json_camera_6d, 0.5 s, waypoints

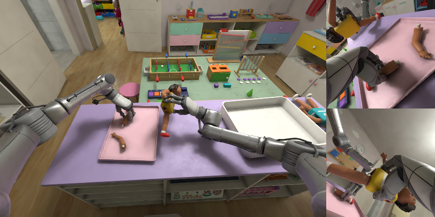R 27 -15 707, -88 -4 46, -33 -66 -67, 66, tips 12 8 134, 25 90 135, 7 90 135, -11 47 61. L -215 50 824, 0 70 71, -97 -16 16, 18, tips 16 -33 134, 26 -67 135, 7 -66 135, -11 -44 63. Base. Head -3 46. Camera 1390, 0 -69 -72
{"right": {"position": [0.027, -0.015, 0.707], "rotation": [-0.331, 0.749, -0.574, -0.328, -0.661, -0.675], "gripper": 0.066, "thumb": [0.012, 0.008, 0.134], "index": [0.025, 0.090, 0.135], "middle": [0.007, 0.090, 0.135], "ring": [-0.011, 0.047, 0.061]}, "left": {"position": [-0.215, 0.050, 0.824], "rotation": [-0.226, 0.694, -0.683, -0.974, -0.162, 0.158], "gripper": 0.018, "thumb": [0.016, -0.033, 0.134], "index": [0.026, -0.067, 0.135], "middle": [0.007, -0.066, 0.135], "ring": [-0.011, -0.044, 0.063]}, "base": [0.000, 0.000, 0.000], "head": [-0.052, 0.800]}

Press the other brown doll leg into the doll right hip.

{"right": {"position": [0.023, -0.014, 0.704], "rotation": [-0.402, 0.749, -0.526, -0.443, -0.662, -0.604], "gripper": 0.051, "thumb": [0.018, 0.048, 0.126], "index": [0.024, 0.073, 0.133], "middle": [0.006, 0.074, 0.132], "ring": [-0.011, 0.046, 0.060]}, "left": {"position": [-0.212, 0.028, 0.797], "rotation": [-0.180, 0.662, -0.728, -0.983, -0.138, 0.117], "gripper": 0.003, "thumb": [0.020, -0.066, 0.120], "index": [0.023, -0.050, 0.129], "middle": [0.006, -0.051, 0.128], "ring": [-0.011, -0.046, 0.060]}, "base": [0.001, -0.001, 0.000], "head": [-0.052, 0.799]}
